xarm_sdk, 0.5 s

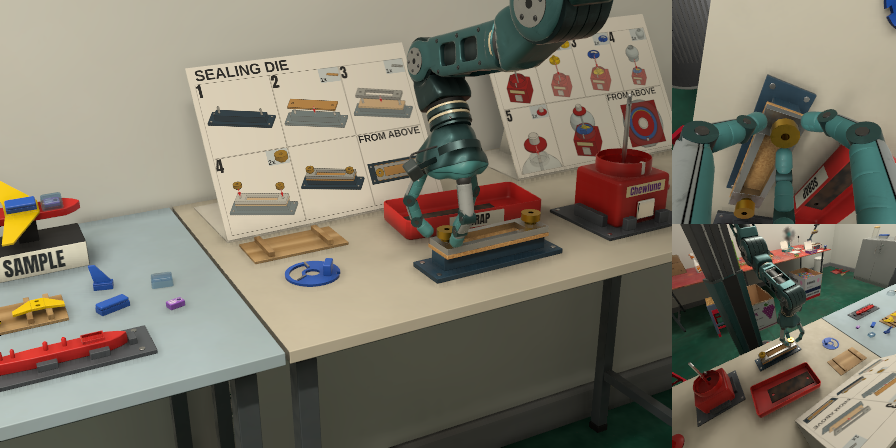R 464 -146 66, 7 -4 -100, 84 -54 8, 40, tips 0 -28 152, 25 14 152, -24 14 152. Base. Camera -125 799 517, 60 -71 -37, -77 -64 -4
arm.set_servo_cartesian([464.1, -145.5, 66.1, 175.6, -0.4, 57.2])
arm.set_gripper_position(228)
arm.move_thumb(0.0, -28.2, 152.0)
arm.move_index(24.6, 14.2, 152.1)
arm.move_middle(-24.1, 13.9, 152.1)
base.move(0.0, 0.0, 0.0)

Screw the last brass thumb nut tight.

arm.set_servo_cartesian([464.6, -145.6, 66.7, 175.9, -0.1, 119.3])
arm.set_gripper_position(229)
arm.move_thumb(0.0, -28.5, 152.0)
arm.move_index(24.6, 14.3, 152.1)
arm.move_middle(-23.7, 13.8, 152.0)
